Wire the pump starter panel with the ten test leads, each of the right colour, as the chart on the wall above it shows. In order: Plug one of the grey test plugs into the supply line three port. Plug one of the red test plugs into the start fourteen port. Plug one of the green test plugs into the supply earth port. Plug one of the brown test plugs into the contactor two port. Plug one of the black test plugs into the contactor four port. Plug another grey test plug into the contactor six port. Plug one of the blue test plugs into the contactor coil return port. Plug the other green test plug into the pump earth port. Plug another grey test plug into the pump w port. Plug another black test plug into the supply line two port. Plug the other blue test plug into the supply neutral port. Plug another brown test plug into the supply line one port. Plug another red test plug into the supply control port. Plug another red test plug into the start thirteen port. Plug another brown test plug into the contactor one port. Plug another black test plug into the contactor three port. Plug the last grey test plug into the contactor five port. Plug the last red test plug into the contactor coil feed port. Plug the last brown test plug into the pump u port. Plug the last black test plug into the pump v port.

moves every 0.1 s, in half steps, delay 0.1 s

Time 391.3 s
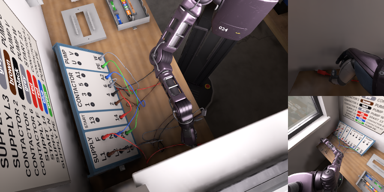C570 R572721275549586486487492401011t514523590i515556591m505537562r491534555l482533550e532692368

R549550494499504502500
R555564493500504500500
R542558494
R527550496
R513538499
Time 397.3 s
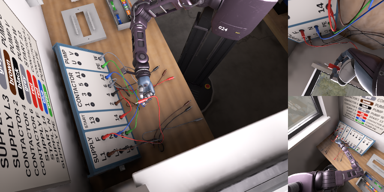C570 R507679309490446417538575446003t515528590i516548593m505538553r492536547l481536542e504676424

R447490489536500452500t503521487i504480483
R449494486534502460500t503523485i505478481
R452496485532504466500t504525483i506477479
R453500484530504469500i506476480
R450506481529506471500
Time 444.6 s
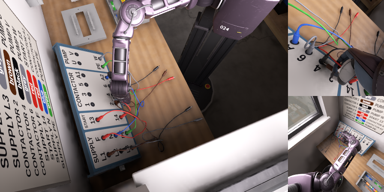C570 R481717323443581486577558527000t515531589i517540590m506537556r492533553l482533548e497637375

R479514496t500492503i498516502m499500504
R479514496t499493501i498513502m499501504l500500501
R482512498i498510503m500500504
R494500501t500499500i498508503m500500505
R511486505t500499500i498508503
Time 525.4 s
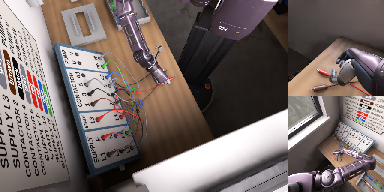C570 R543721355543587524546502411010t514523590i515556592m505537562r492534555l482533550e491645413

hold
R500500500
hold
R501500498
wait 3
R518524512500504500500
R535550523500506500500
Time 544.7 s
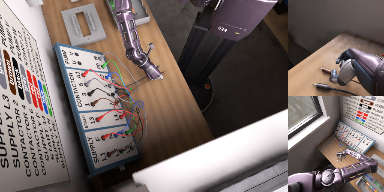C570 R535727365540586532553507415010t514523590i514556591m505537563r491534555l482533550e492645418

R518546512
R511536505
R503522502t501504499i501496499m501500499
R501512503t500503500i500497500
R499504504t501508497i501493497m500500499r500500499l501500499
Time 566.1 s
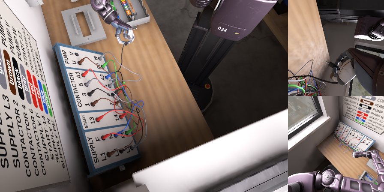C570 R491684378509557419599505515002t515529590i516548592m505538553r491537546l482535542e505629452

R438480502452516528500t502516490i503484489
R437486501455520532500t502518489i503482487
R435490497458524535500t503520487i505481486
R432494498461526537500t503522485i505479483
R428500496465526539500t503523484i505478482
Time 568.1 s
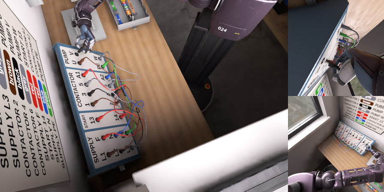C570 R440691374463488408574557463002t515528590i516548592m505538552r492537546l481536542e494642432

hold
R506498499m500500501r500500501
R506496499
hold
hold
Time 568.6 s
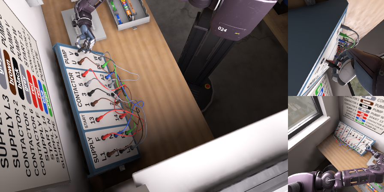C570 R440691374463488408574557463002t515528590i517548592m505538552r492537546l481536542e495642432

hold
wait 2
R504498498498502499500
R502498494497506493500
R499498490498510489500
R499498487497512486500
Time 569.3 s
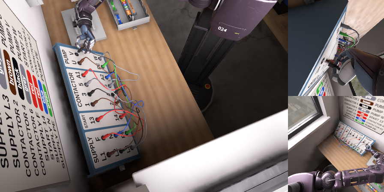C570 R440691373461488409575554461002t515528590i517548592m505538553r492537547l481536542e495642432

R499498490496512488500
R499500494
R499500497
R499500497
R499500497
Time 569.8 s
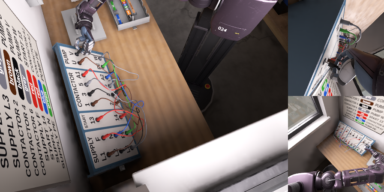C570 R439691372454489412575548455002t515528590i517548592m505538553r492537547l481536542e495642432

R499502497
hold
R499502497t503514493i501487491l501499500
R503498499t504516491i502485489
hold
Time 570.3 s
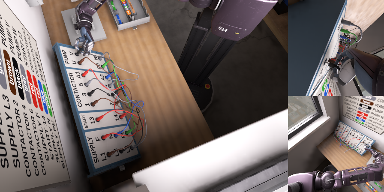C570 R438691371454489412575548455002t514529590i517548591m505538553r492537547l482535543e494643430

hold
Ri503485490
hold
hold
Rt503519489i503483488
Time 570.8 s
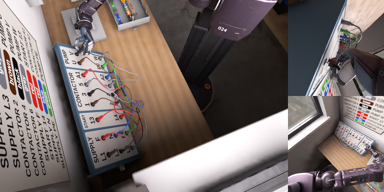C570 R438691372454489412575548455002t515528590i516548591m505538553r492537547l482535543e494643431

Rt503521487i504482486
Rt504523485i505480484
R504500501503502499500t505524484i505479483
R505502503507504497500
R505502503507506497500
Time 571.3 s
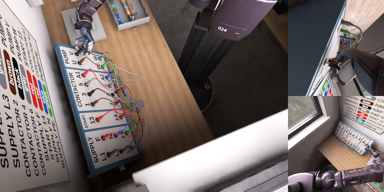C570 R438692372454490412575549455002t514529590i515548591m505538553r492537547l482535543e494642431

R503502502507504497500
hold
hold
hold
hold
hold
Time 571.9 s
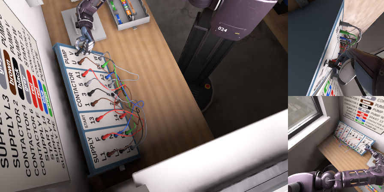C570 R438692372452494413575549455002t514529590i515548591m505538553r492537547l482535543e495642435

hold
R498504499t505525481i506478481
R495506497t505526480i506477480
R491508496504502498500t506526480
R487510498507504497500
R482510498
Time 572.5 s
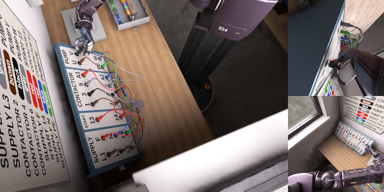C570 R437693372451495413575549455001t513530590i515548592m505538553r492537547l482535543e494642431

R481512500504504498500
R476512496504504498500
R476514496504504498500
R476512496503504499500t507523483i507475478e496516473
R474514495504504501500t507524483i507472478
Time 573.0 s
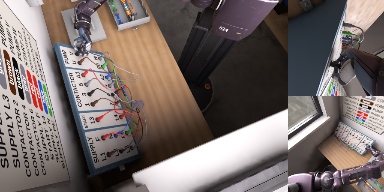C570 R435694372450498414575549455000t512532588i515551592m505538553r492537547l482535543e493643426

hold
R482512495
R496506495499500502500
R511500495496498502500
R512498496
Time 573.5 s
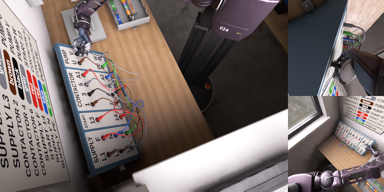C570 R434695372449498414574549455000t511533588i515552592m505538553r492537547l482535543e493644425

hold
hold
hold
hold
R506498494t506521484i506474480m500500501r500499501l500500501
Rt504511493i503484490m500499504r500498502l501499502
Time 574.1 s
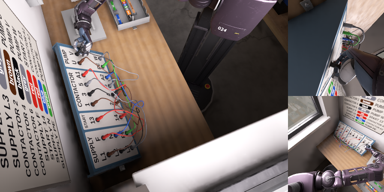C570 R435694372450497414574549455000t512532589i515551592m505538553r492537547l482535543e494642430

R508496496t502497501i500499498m500498507r500499504l501499504
Rt502492502i499505499m500499506r500499505l501498506
R507496497t502492502i499507500m500500505
R506496499t501493501i499506500m500500502
R510494507t500498500i499502501m500500502r500500502e500494507
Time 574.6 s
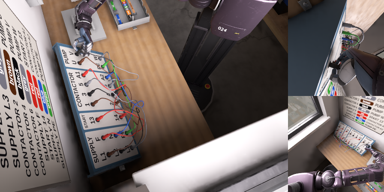C570 R436694372450497414575549455008t514525591i515554591m505536560r492535552l483533548e494642431

R517490514m500500503r500500503l500500501e504488519
R532484528i500499500
R543480540t500501500m500500501
R550480555r500499501
R554484564
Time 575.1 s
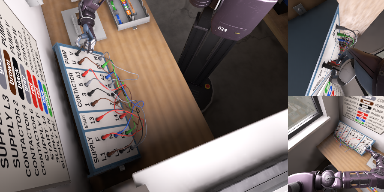C570 R441692377449497414574549455011t514523591i514556592m505536563r492534555l482532550e498639440

R554484567e534468554
R555482565t499494500i499506500e536464550
R556470549t498484503i498517504e542458549
R559454530503502499500t499481509i498523512
R568440514508504496500t499478512i499526511
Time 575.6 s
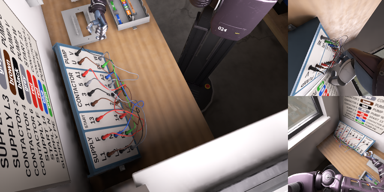C570 R455686394449497414574549455026t513513593i513567595m505536563r492533556l482532550e510627458

R574430501512508493500t501480509
R574426489517510489500
R571428483518512488500t500494500i501501500
R563436477518512488500t499498499
R550448478517510489500
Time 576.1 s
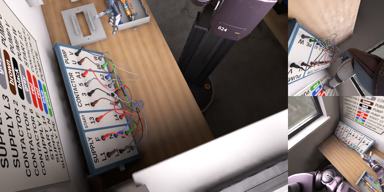C570 R471671394443510418574550454060t514490604i512589604m505536563r492533556l482532550e523610465

R532470485512506493500
R513488492
hold
hold
hold
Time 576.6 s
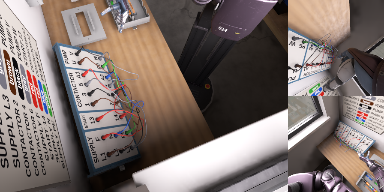C570 R477664391440519423574550455061t513490603i513589604m505536563r492533556l482532550e530599463

hold
hold
R499502497
hold
hold
hold
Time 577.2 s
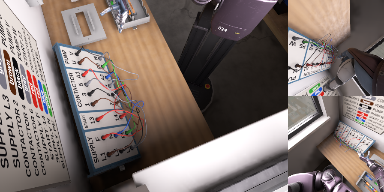C570 R477664391440519423574550455061t513489603i513589604m505536563r492533556l482532550e529600463

hold
hold
hold
hold
hold
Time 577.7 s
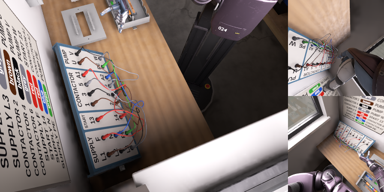C570 R477664391440519423574550455061t513489603i513589604m505536563r492533556l482532550e529600463

hold
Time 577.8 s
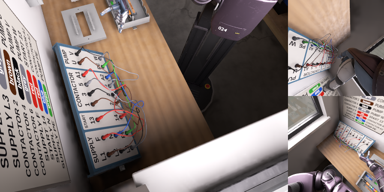C570 R477664391440519423574550455061t513489603i513589604m505536563r492533556l482532550e529600463

hold
hold
hold
hold
hold
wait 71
done
